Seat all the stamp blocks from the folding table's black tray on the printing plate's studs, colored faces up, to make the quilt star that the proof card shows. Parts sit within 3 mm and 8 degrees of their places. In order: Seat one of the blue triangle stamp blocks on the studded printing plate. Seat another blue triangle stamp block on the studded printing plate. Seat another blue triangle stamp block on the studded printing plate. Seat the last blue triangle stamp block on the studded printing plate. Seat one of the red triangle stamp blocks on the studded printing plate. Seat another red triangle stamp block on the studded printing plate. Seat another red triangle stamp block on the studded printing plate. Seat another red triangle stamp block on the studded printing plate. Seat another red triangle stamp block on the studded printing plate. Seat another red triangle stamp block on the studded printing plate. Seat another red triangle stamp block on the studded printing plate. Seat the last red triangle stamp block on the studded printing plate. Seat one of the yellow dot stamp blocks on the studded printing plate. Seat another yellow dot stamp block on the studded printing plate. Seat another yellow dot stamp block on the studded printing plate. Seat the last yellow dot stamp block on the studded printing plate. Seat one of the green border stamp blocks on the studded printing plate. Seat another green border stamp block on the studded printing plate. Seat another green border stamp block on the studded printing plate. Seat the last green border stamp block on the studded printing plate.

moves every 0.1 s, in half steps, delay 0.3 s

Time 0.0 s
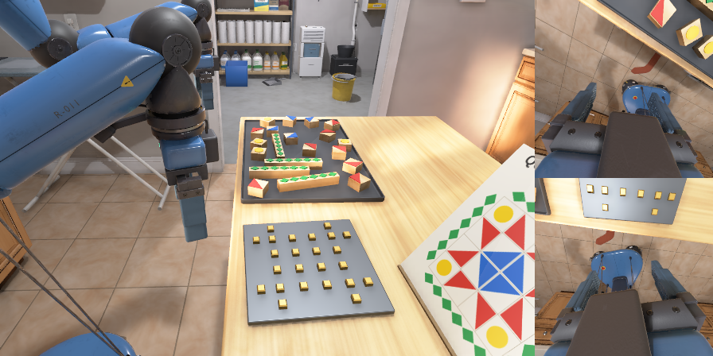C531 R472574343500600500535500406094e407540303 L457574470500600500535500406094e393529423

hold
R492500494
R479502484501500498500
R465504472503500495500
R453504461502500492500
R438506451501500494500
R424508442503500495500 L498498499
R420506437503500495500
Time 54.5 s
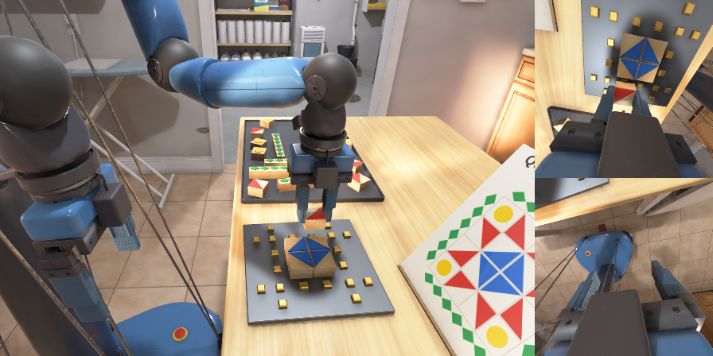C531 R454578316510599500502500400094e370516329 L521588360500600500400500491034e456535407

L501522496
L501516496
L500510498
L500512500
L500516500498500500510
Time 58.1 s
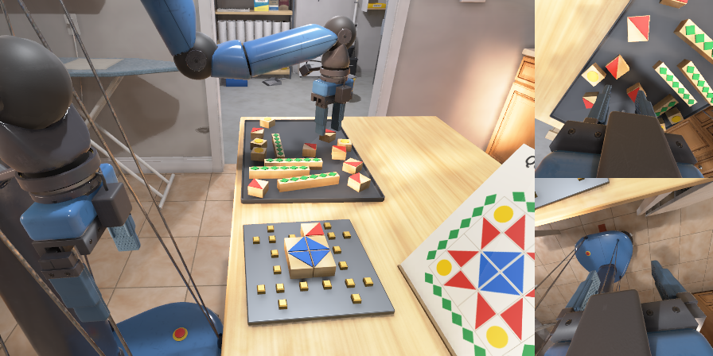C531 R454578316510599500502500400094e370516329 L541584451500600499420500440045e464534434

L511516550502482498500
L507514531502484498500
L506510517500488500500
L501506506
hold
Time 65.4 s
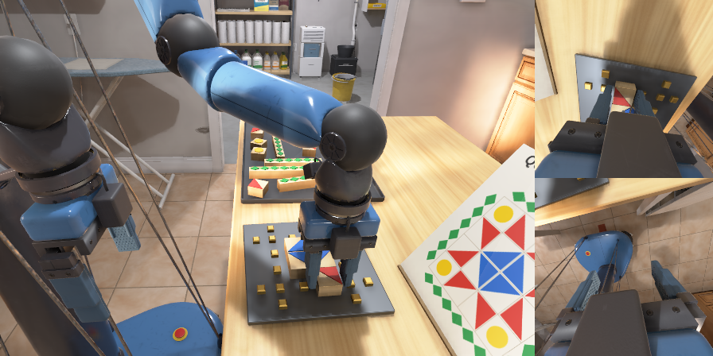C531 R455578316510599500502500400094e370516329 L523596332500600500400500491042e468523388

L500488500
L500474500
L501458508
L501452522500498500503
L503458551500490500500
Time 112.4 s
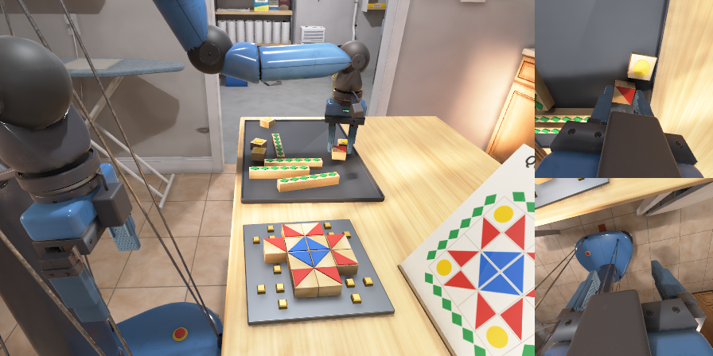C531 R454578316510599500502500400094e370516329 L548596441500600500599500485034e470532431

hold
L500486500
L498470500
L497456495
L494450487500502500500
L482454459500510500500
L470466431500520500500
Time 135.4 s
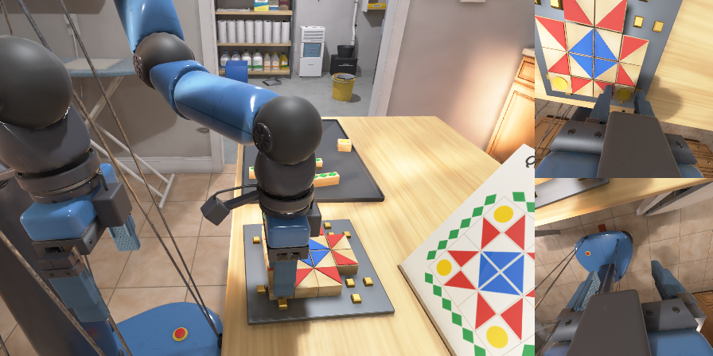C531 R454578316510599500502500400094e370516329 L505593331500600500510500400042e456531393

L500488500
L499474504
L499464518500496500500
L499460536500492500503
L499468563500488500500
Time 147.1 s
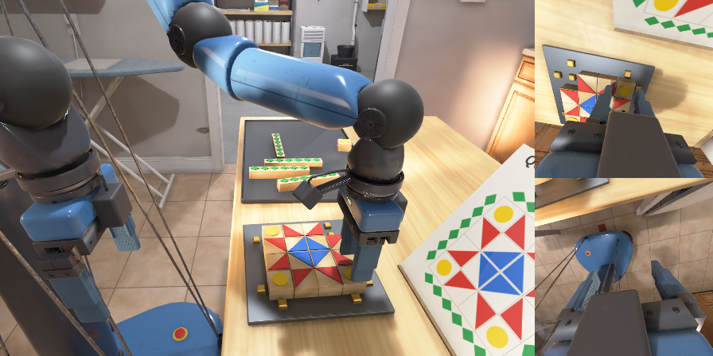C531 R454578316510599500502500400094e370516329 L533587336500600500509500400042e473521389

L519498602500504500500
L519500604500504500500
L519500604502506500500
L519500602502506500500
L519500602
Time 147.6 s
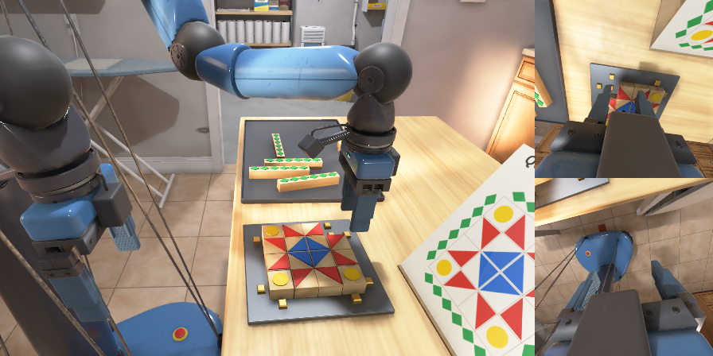C531 R454578316510599500502500400094e370516329 L537584359501600499505499400045e469529403

L519500602502504500500
L519500602502506500500
L517500602500504500500
L517500604500504500500
L519498602502504500500
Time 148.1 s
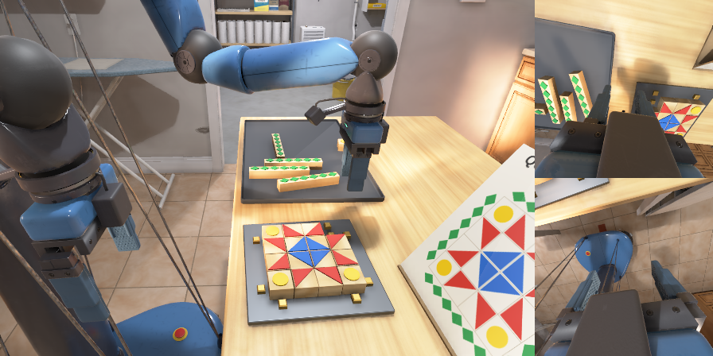C531 R454578316510599500502500400094e370516329 L542584388500600500500500400045e467532415

L519500602502504500500
L519500602500506500500
L519498602
L519500602502504500500
L519502602502504500500
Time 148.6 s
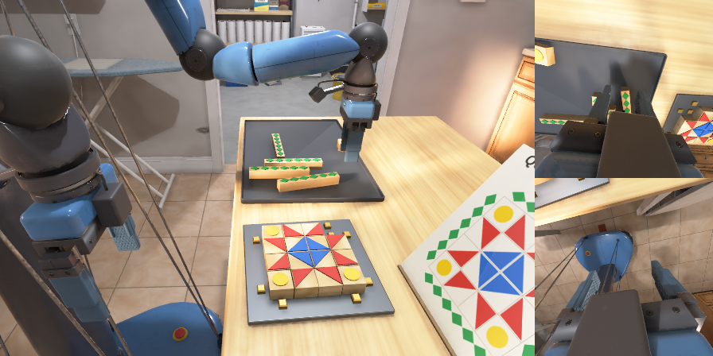C531 R454578316510599500502500400094e370516329 L547584416500600500496500400045e468532424

L518506594502504498500
L516510583502506498500
L511514564500506500500
L509516548500504500500
L506514529
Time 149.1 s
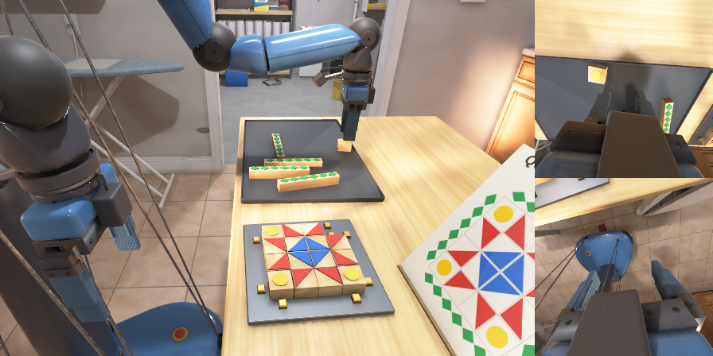C531 R454578316510599500502500400094e370516329 L552584441500600500492500400045e473530432

L504510517502502500500
L501506508
L500502502
hold
hold
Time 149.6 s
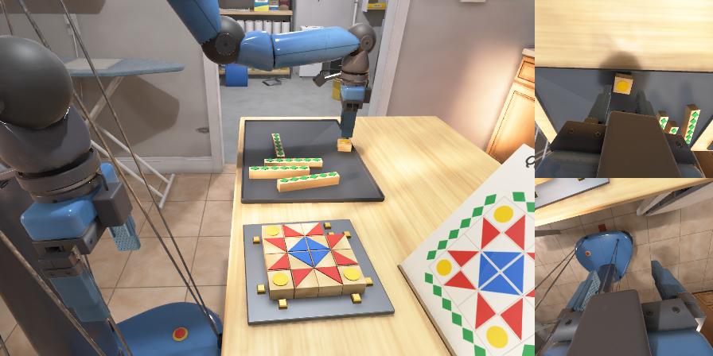C531 R454578316510599500502500400094e370516329 L554589454499600500488500401045e476528437

hold
L500510498
L502522498498498498500
L502528500
L500528500500498500500
L500518500
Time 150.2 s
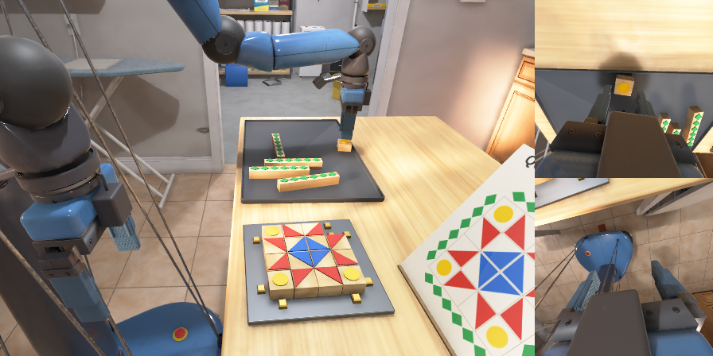C531 R454578316510599500502500400094e370516329 L554591453500600500488500401045e476528437

L500508500
L500504500
hold
hold
L500498500500500500477
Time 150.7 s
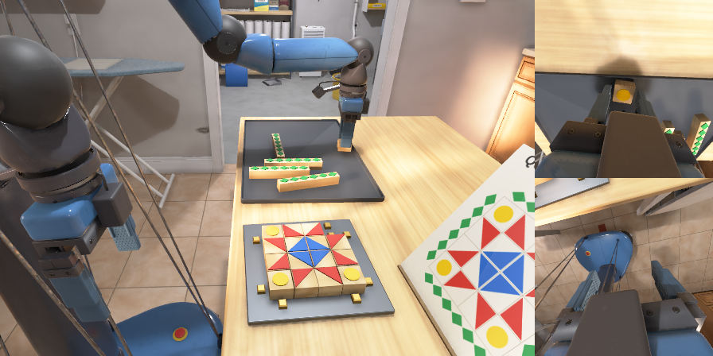C531 R454578316510599500502500400094e370516329 L554596453500600500489500401045e477527437

hold
hold
hold
hold
hold
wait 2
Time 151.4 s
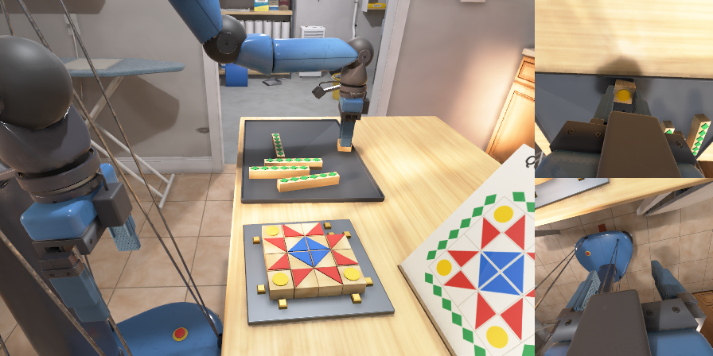C531 R454578316510599500502500400094e370516329 L554596453500600500489500401034e477527437

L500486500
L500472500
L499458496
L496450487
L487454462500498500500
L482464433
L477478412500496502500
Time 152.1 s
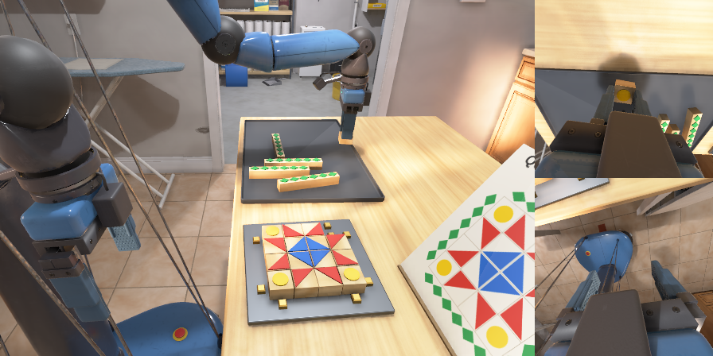C531 R454578316510599500502500400094e370516329 L554589453501600500489500401034e476528436

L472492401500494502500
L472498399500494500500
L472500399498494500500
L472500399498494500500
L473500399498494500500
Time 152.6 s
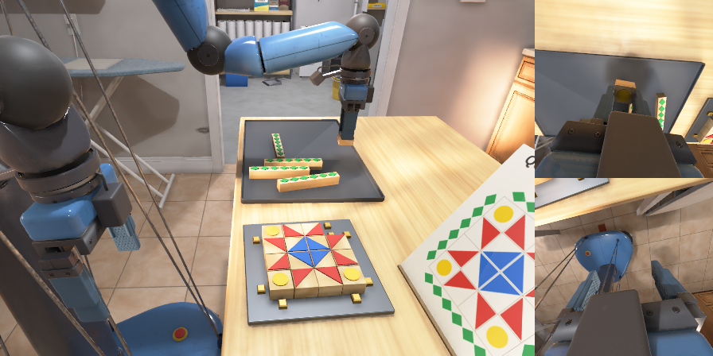C531 R454578316510599500502500400094e370516329 L548582429501600501494501400035e468533427

L473500399500494502500
L474500399500496502500
L475500397498496500500
L473500399498494500500
L473500399498494500500
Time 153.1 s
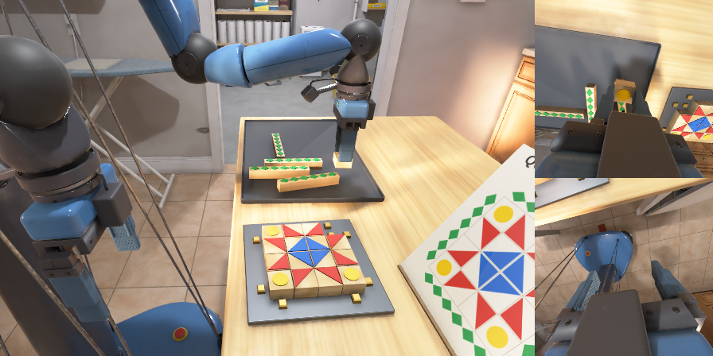C531 R454578316510599500502500400094e370516329 L541582403500600501499501400034e464534420

L474502401500494500500
L477506408500494500500
L480508418498494500500
L483514435498494500500
L487516452498496500500
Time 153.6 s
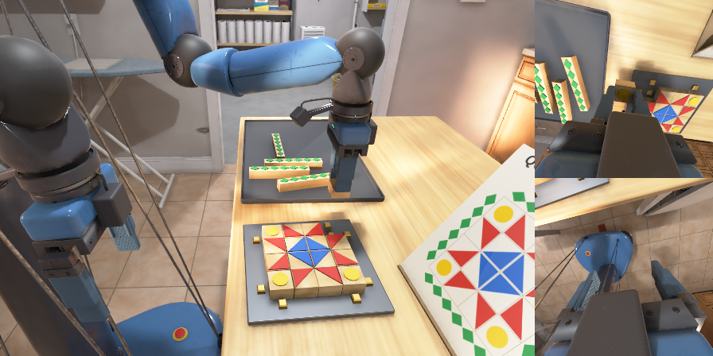C531 R454578316510599500502500400094e370516329 L534583373500600501505501400034e463533409

L490514470498496500500
L494510483
L497506493500498502500
hold
L502500500500500500500
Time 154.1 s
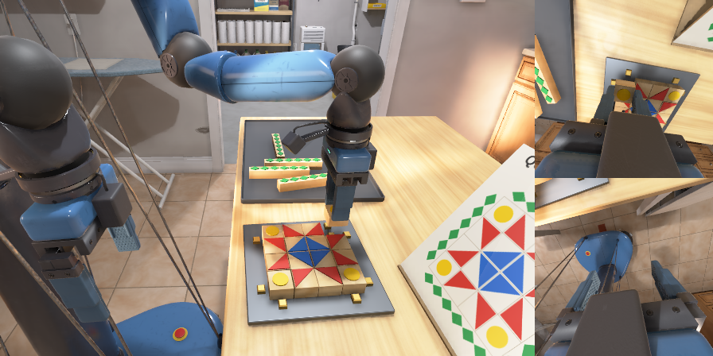C531 R454578316510599500502500400094e370516329 L530586361501600500509500400034e463532405

hold
L500500500
L500508500
L498518500
L496520497
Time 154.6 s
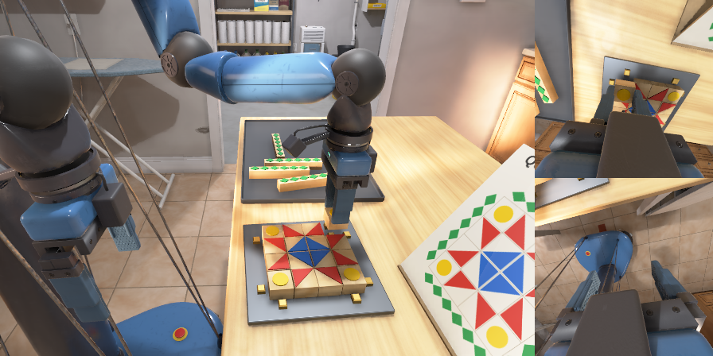C531 R454578316510599500502500400094e370516329 L530587361500600500509500400034e463532404

L497520495
L498516498
L498510500
L498508500
L500508500500500500510
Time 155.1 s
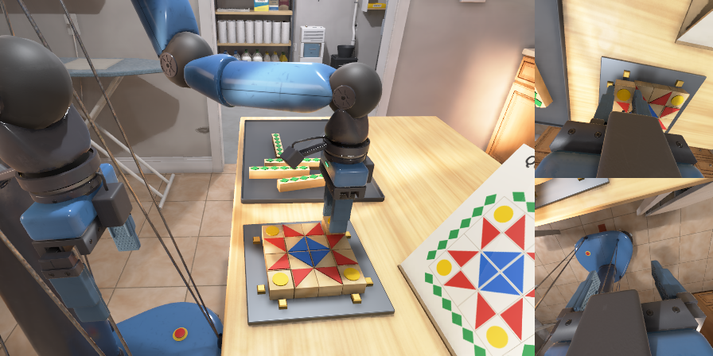C531 R454578316510599500502500400094e370516329 L530592360500600500509500400034e463532404

L500504500500500500508
hold
hold
hold
hold
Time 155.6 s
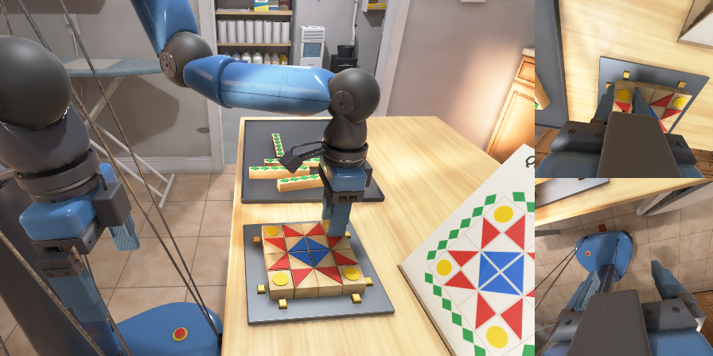C531 R454578316510599500502500400094e369516329 L530593360500600500509500400044e463532404

hold
hold
hold
hold
L500490500
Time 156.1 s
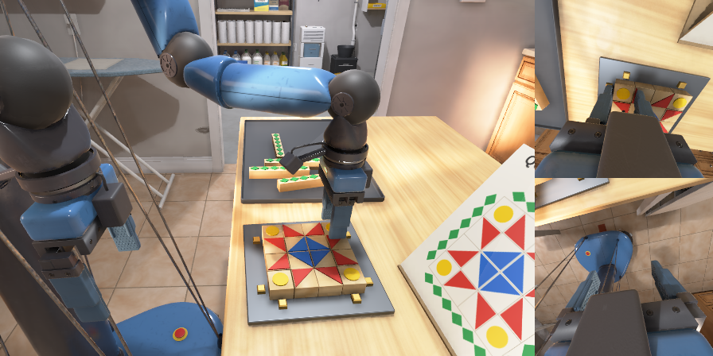C531 R454578316510599500502500400094e370516329 L530593360500600500509500400042e463532404

L500476502
L498466512500498500500
L496464526500496500488
L493468547500496500500
L492476568500494500500
L490488581500492500500
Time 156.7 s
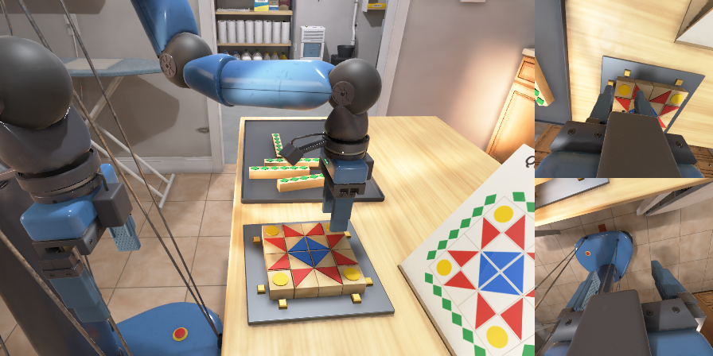C531 R454578316510599500502500400094e370516329 L530588362500600500510500401042e462533406

L491496588502494500500
L489502589502494500500
L489504587500494500500
L490508581500494500500
L491512572502494500500
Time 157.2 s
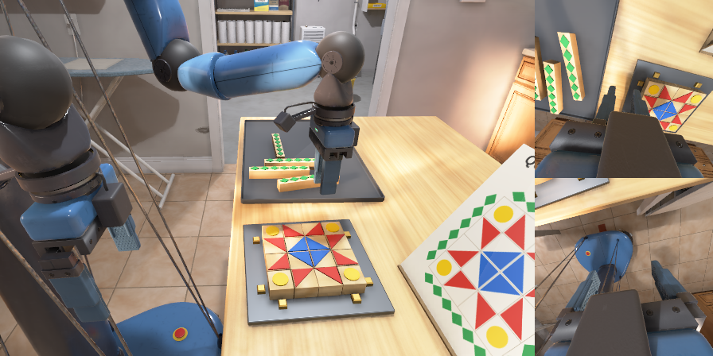C531 R454578316510599500502500400094e370516329 L527584382501600500516500401030e454537416

L493516558502492500500
L496516542502492500500
L498514526
L498512516500496500500
hold
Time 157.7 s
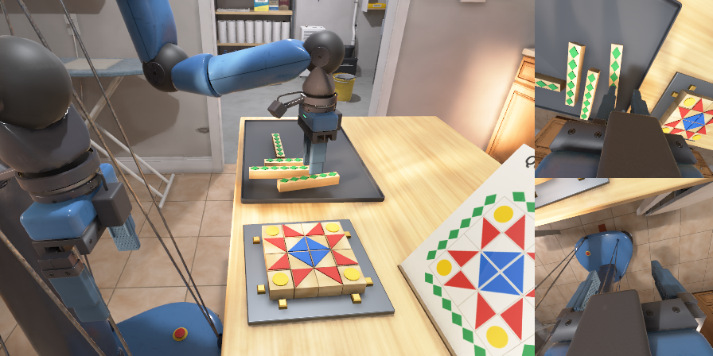C531 R454578316510599500502500400094e370516329 L524587402500600500523500403030e447539422

hold
hold
hold
L500510500
L500522500
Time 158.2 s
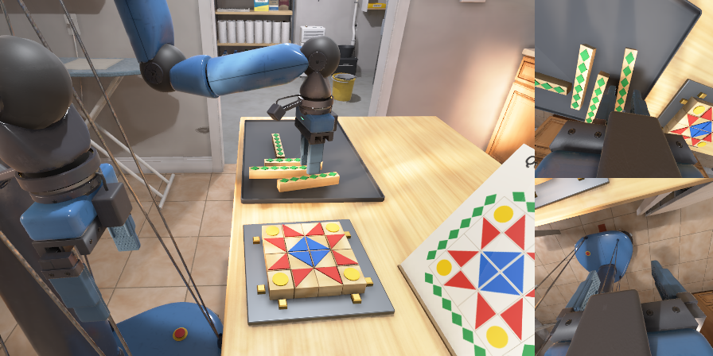C531 R454578316510599500502500400094e370516329 L524589405500600500525500403030e447540423

L500530500
L500528500
L500518500
L500510500
hold
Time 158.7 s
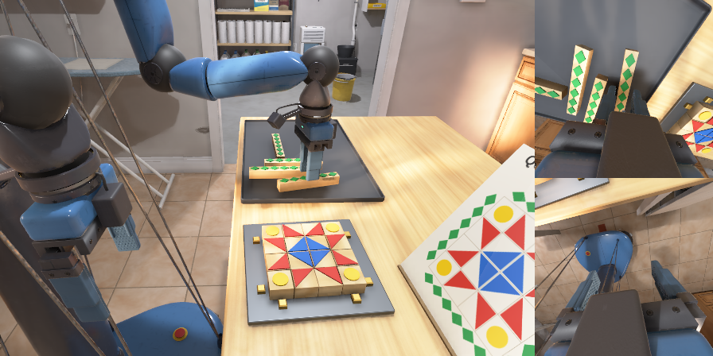C531 R454578316510599500502500400094e370516329 L524594405500600500525500403030e446540423

hold
L500498500500500500478
hold
hold
L500500500
hold
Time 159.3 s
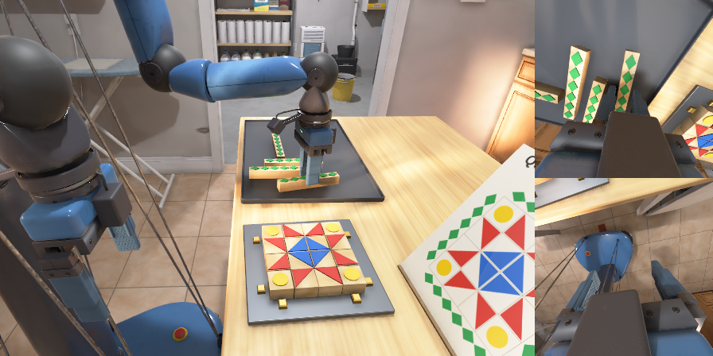C531 R454578316510599500502500400094e370516329 L524596405500600500525500403028e446540423

hold
L500488500
L500474500
L501458496
L499450490
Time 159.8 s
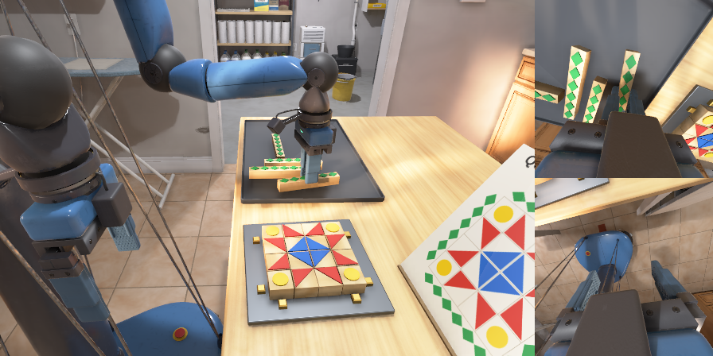C531 R454578316510599500502500400094e370516329 L524595405500600500525500403019e446540423

L497452463500502500500
L496462435
L494478414502504502500
L494490402500506502500
L493498398498506500500
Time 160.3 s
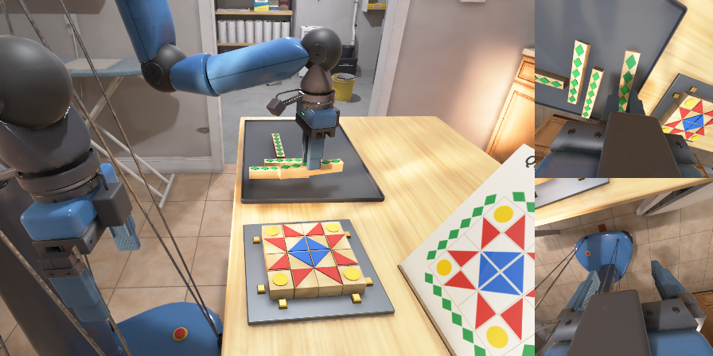C531 R454577316510599500502500400094e370516329 L524583397501600500524500403019e448539420

L493500400498504500500
L493500400500504500500
L493498400500506500500
L495498398498506500500
L495500398498504500500
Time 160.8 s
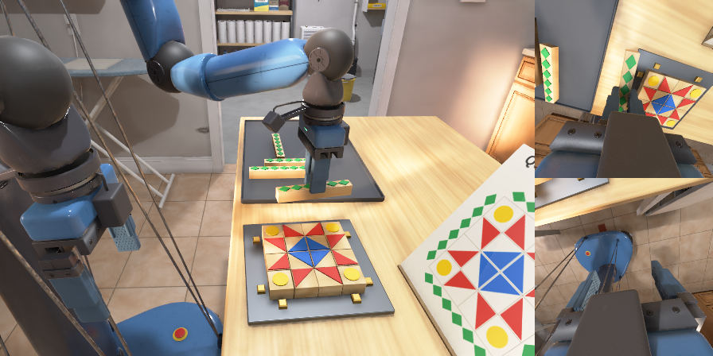C531 R454578316510599500502500400094e370516329 L522582369500600501519501402019e455536411

L493500400498504500500
L492502402498506500500
L495506408498506500500
L496508419500504500500
L496512435500504500500
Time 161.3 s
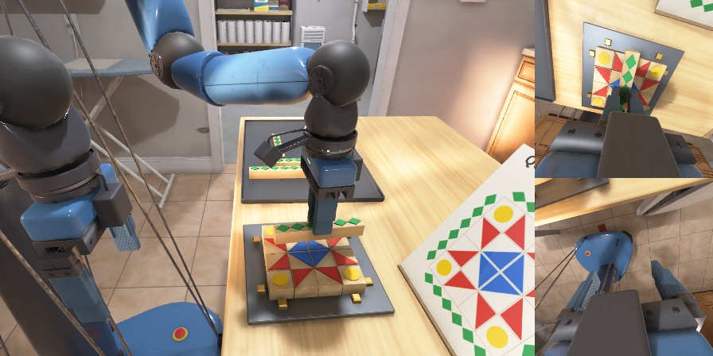C531 R454578316510599500502500400094e369516329 L520582341500600501514500401019e462529396

L497514453498506500500
L498514471
L498510484498502500500
L499504492500502500500
hold
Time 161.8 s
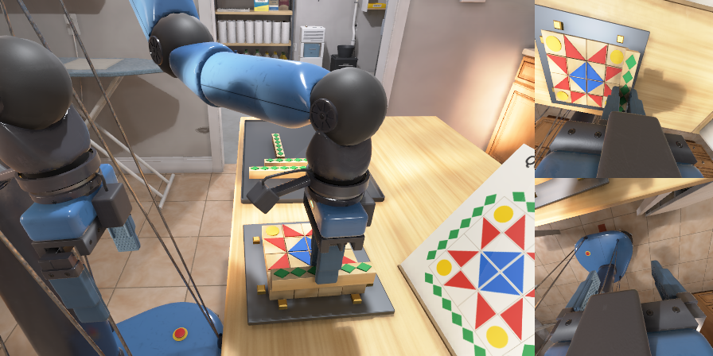C531 R454578316510599500502500400094e369516329 L519586325500600500510500400019e466522385

hold
L500500502
L500502502
L502512502
L502522502
L501524504498500500500
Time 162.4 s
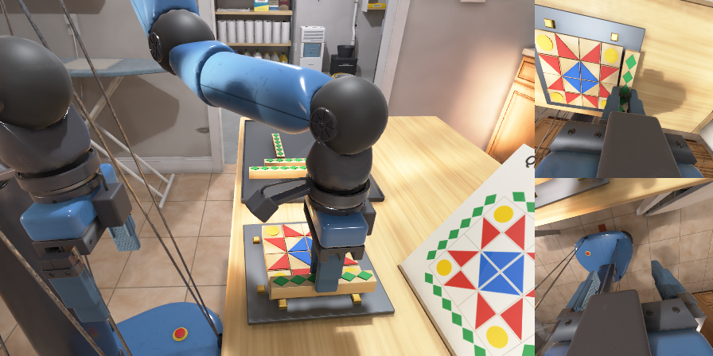C531 R454578316510599500502500400094e370516329 L519587324500600500509500400019e467522384

L501520504
L499516504
L500510502
L500506502
L500504500500500500510
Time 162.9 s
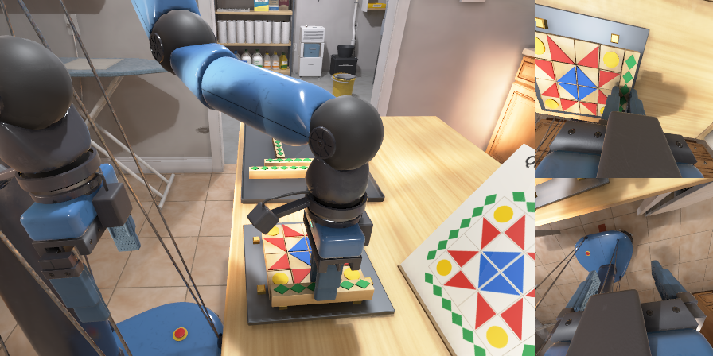C531 R454578316510599500502500400094e370516329 L520592325500600500509500400019e467522384

L500504500500500500508
hold
hold
hold
hold
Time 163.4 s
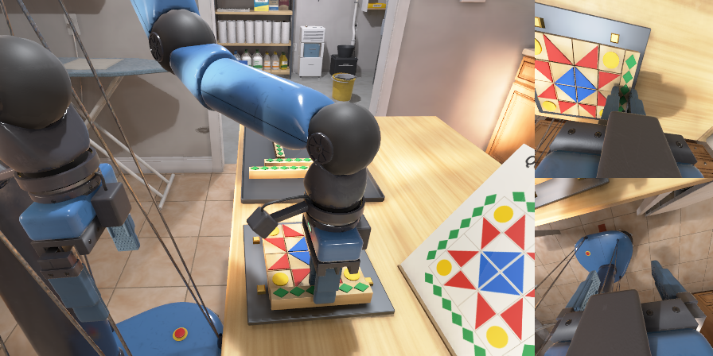C531 R454578316510599500502500400094e369516329 L519594325500600500509500400027e467522384

hold
hold
hold
L500486502
L499472504
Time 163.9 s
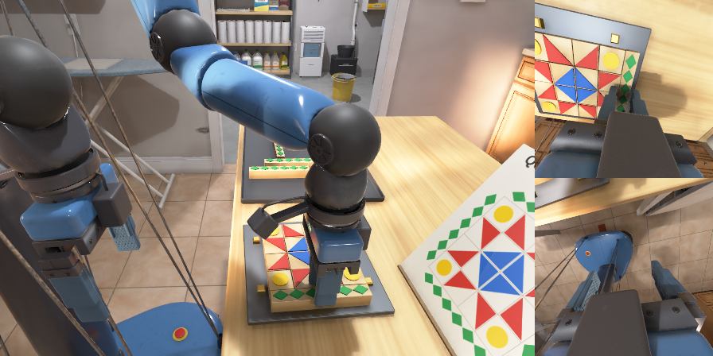C531 R454578316510599500502500400094e370516329 L520594325500600500509500400027e467522384

L499464518
L499462536502500500503
L497470560
L498480581500502500500
L498492597
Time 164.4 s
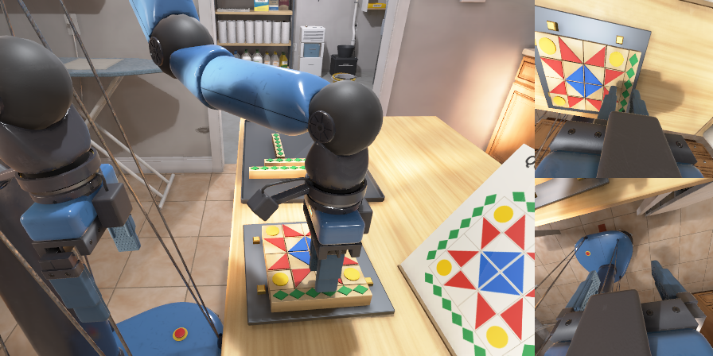C531 R454578316510599500502500400094e370516329 L519587329500600500509500400027e465525388

L499500605
L498502607502502502500
L496500607
L496500607
L498502607
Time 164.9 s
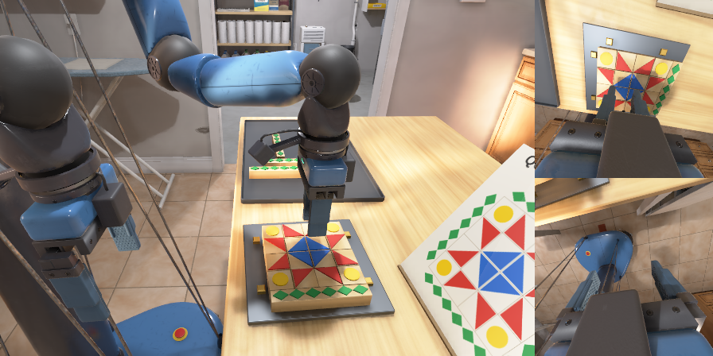C531 R454578316510599500502500400094e370516329 L519584352500600499508499400030e459533401

L498502607500502500500
L496502607
L496500607502502500500
L498500607
L498502607
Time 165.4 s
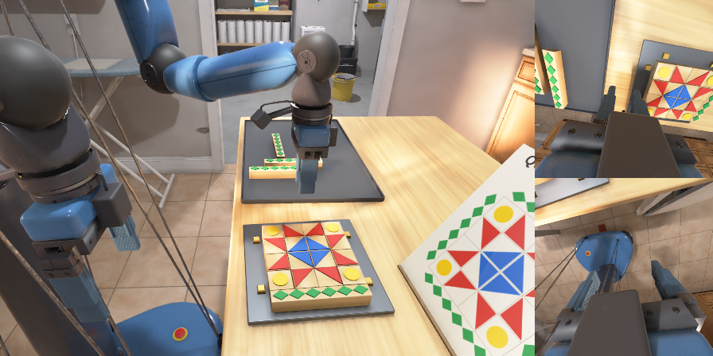C531 R454578316510599500502500400094e370516329 L518584384500600499507499400030e447539418

L499504605502502498500
L498508597
L497512587502502500500
L500514569
L501518551
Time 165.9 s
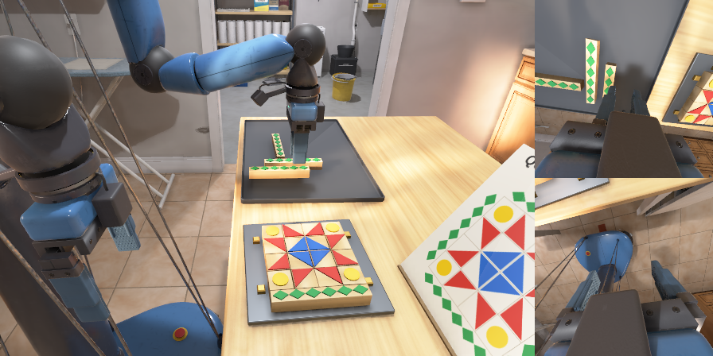C531 R454578316510599500502500400094e370516329 L517585412500600499505499400030e439541425

L499516532
L499512518
L501508508
hold
L500498500500502500500
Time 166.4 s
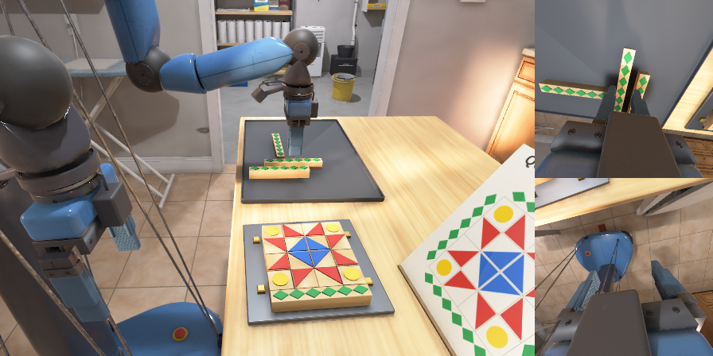C531 R454578316510599500502500400094e370516329 L517589425500600500504500400030e438541426

L500498500
hold
L500502500
L500510498
L498520498
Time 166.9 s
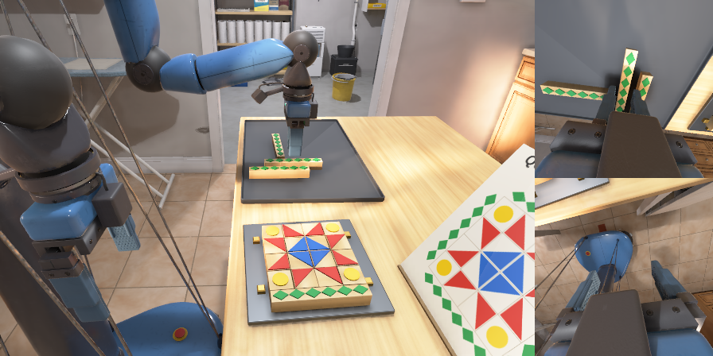C531 R454578316510599500502500400094e370516329 L517589425500600500504500400030e438541426

L498526500
L500528500
L500520500
L500510500
hold
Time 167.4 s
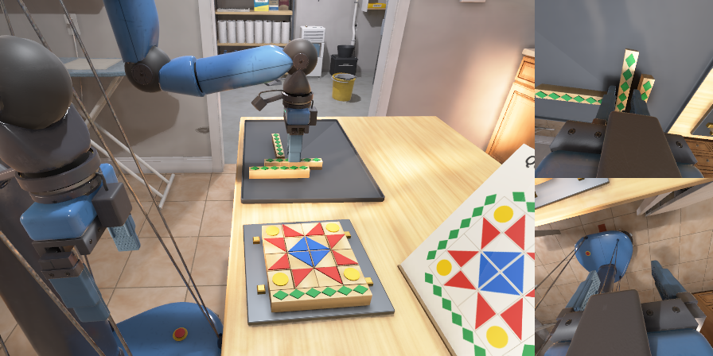C531 R454578316510599500502500400094e370516329 L517595425500600500503500400030e437541426

hold
L500498500500500500478
hold
L500500500
hold
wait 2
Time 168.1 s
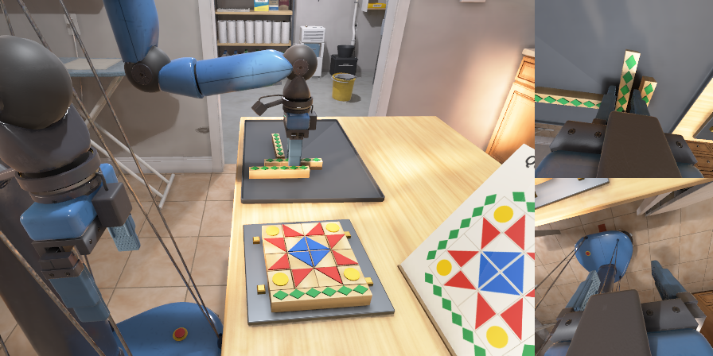C531 R454578316510599500502500400094e370516329 L517596425500600500503500400029e437541426

hold
hold
L500488500
L500474500
L501458496
L500448488
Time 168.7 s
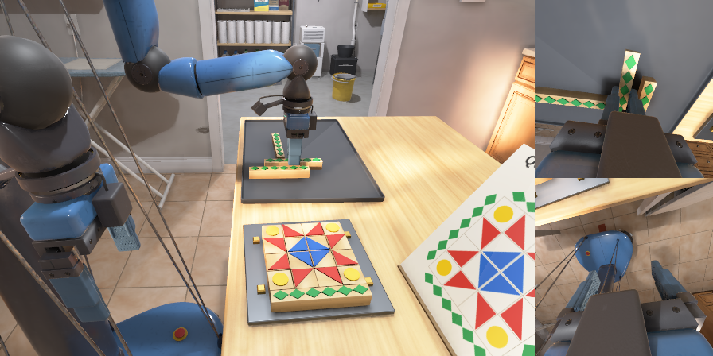C531 R454578316510599500502500400094e370516329 L517595425500600500503500400019e437541426

L500452462
L499464435500498500500
L499478413
L498490403500498500500
L497498398
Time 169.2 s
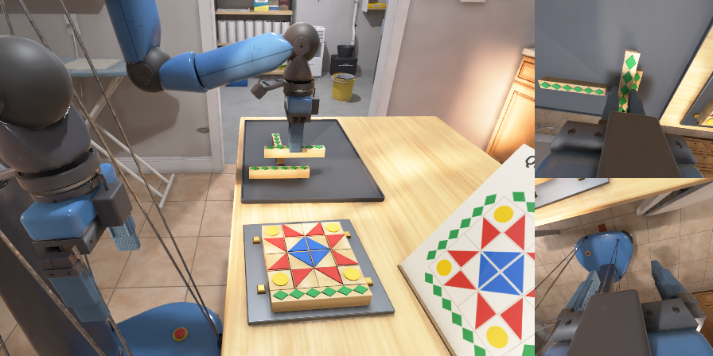C531 R454578316510599500502500400094e370516329 L517583417500600500504500400019e439541425

L497500398498498500500
L497502398498496500500
L499502399
L498506407498498502500
L498510417498498500500
